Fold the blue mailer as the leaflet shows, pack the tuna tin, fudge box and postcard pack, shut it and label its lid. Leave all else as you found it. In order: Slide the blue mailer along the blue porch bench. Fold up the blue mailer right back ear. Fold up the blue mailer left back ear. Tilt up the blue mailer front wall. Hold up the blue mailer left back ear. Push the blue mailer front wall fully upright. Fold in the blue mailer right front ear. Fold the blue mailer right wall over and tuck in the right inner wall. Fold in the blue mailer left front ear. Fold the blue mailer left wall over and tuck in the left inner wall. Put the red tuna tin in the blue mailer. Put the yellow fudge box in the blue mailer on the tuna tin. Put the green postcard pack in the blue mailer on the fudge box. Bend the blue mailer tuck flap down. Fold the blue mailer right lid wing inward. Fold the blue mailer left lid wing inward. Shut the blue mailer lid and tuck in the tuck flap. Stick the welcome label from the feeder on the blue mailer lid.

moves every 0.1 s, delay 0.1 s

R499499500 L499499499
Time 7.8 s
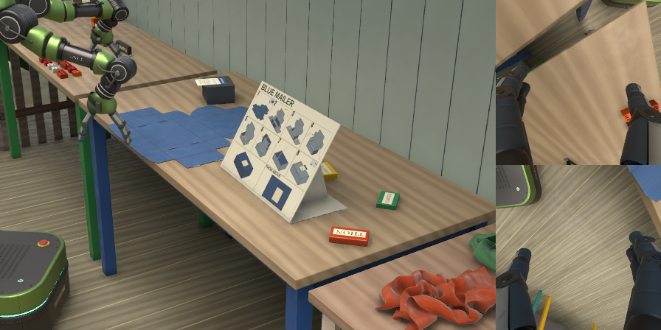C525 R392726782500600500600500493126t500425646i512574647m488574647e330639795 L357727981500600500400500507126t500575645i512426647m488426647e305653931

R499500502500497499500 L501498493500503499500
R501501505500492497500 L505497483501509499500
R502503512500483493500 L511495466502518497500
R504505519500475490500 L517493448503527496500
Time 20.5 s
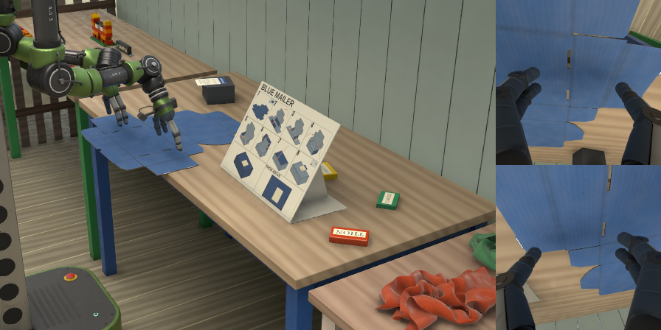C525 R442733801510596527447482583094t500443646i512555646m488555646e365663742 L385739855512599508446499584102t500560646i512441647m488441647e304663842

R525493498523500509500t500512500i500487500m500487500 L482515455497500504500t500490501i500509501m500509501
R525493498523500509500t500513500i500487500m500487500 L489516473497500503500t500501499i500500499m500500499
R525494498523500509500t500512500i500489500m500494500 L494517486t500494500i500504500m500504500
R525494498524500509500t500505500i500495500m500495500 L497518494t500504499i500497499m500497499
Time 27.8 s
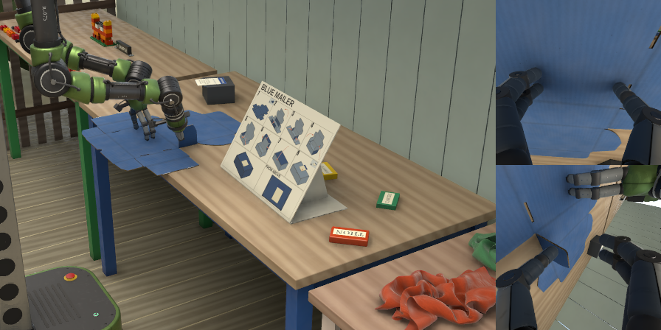C525 R443726815486546587464415539055t500463645i512535647m488535646e366664745 L412746849513599506447502585095t500557645i512444646m488444646e334661839

hold
R494501497494500499500t500492500i500508500m500509500 L498503500t500491500i500508500m500509500
R486502494486500499500t500483500i500517500m500517500 L498497500t500488500i500511500m500513500
R473503489475500497500t500481500i500519500m500519500 L497489502501499500500t500488500m500513500
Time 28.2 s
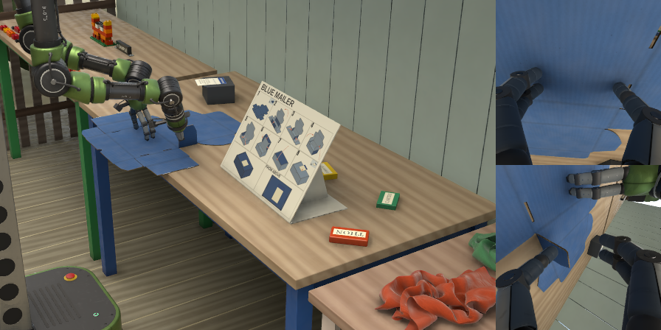C525 R442727814486551585464418544069t500456646i512542647m488543647e365664744 L412746848512599506447502585086t500551645i512446646m488451646e334661839

R462504485466500496500t500487500m500513500 L494482506499498498500t500488500i500512500m500513500
R453506483459499494500 L489475511495497495500t500494500i500512500m500506500
R447509483456499492500 L484473517492496493500t500495500i500510500m500505500
R442516486456497489500 L481474526488495490500t500495500i500505500m500503500
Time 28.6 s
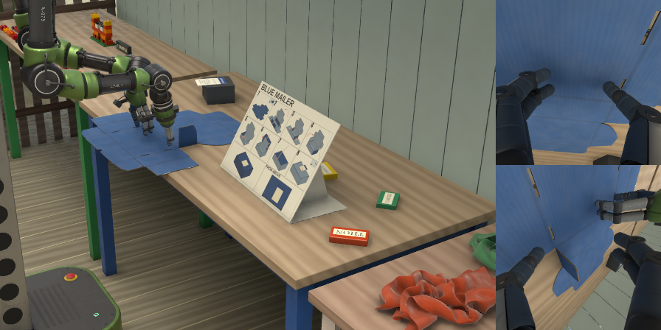C525 R430729809488578562461439569094t500444646i512555647m488555647e359663738 L410741851515599503445506583063t500541645i512460647m488461646e327663840

R439524489458496486500 L479476533485495487500t500495500i500502500m500504500
R438532493462494485500 L479478539482495485500t500485498i500510499m500511499
R441535497468492485500 L480480543481495483500t500496500i500504500m500503500
R456532499478493489500 L485484546481497481500t500503500i500499500m500498500
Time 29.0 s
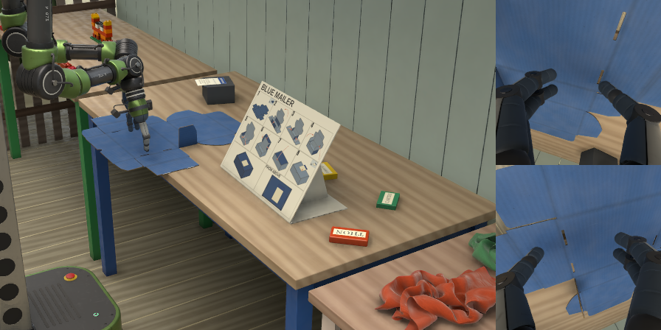C525 R411738805500598520452483586095t500443646i512555647m488555647e364663735 L404733861529595487443528577046t500531645i512467646m488468646e312664841

R474526499488495493500 L490489548482498479500t500507501i500496500
R489522499495498498500 L495492549483500478500
R496521499 L499494550483501477500
R499520500 L501495550484501477500
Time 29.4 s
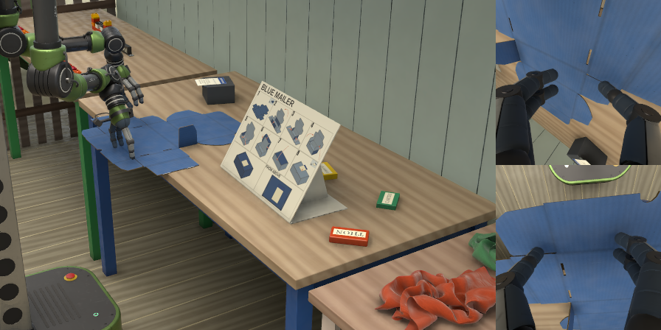C525 R403747805508600505447500585095t500443646i512555647m488555647e367663738 L402729878552579466453559566055t500536646i512465646m488465646e309664839

R499518499 L503498551484501476500
R499513499500500500500 L506509548484501476500
L508521541485502477500
L511531522489501484500
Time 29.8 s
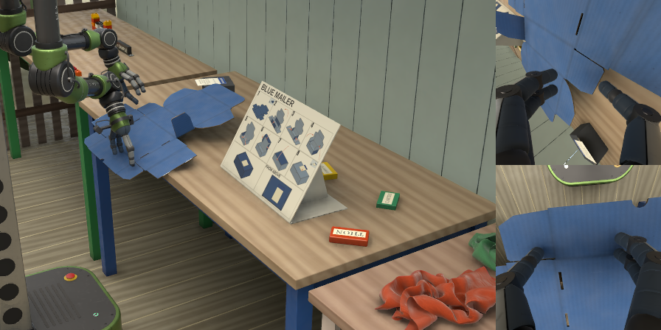C525 R402752804507600505447500585095t500443646i512555647m488556646e368663740 L404729892567558454470578555055t500537646i512464646m488464646e317663846

Rm500499500 L512535501494500491500
L514528483
L516517473
R500500499 L516506472
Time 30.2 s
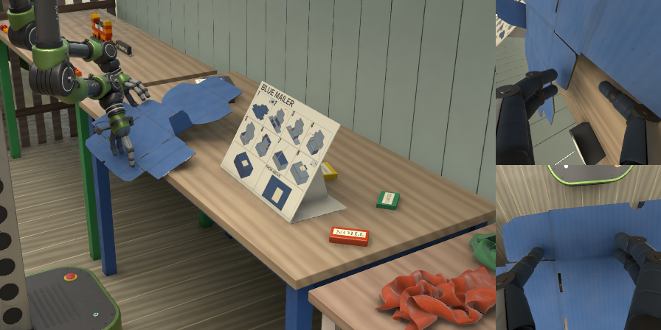C525 R402752805507600505447500585095t500443646i512555647m488555646e368663740 L408739893573546449480585549055t500537646i512464646m488464646e322663851

R500499499 L514502475
R500493500 L509501483
R501485501m500499501
R508476509500500499500
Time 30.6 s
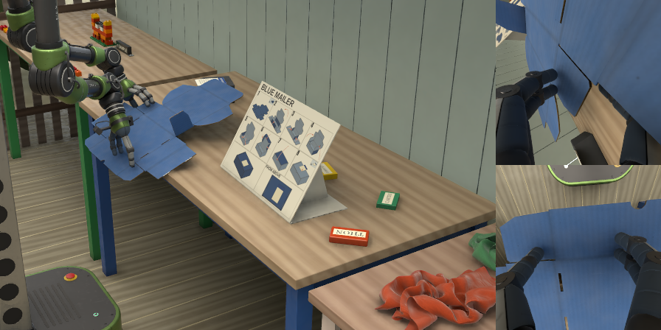C525 R402751804507600505447500585095t500443646i512555647m488556646e367663739 L413740886573547450480585549055t500536646i512464646m488464646e321663849

R517471519501500498500
R531475535502500497500
R541483548502500497500
R548495557501500497500
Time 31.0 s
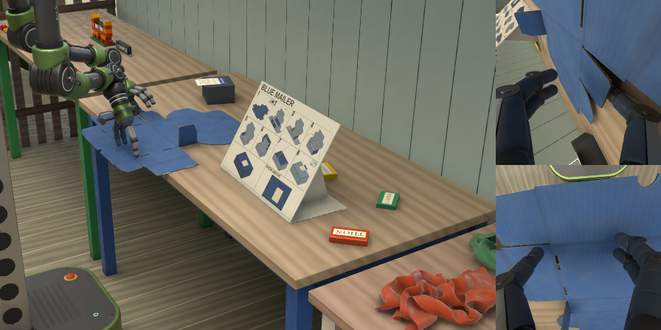C525 R409743812509599506447499585095t500443646i512555647m488555647e369664746 L413740885573547450480585549055t500536646i512464646m488464646e321663849

R547504558501500498500
R535511544 L500499499
R520514525 L500499499
R508516509 Lt500502500
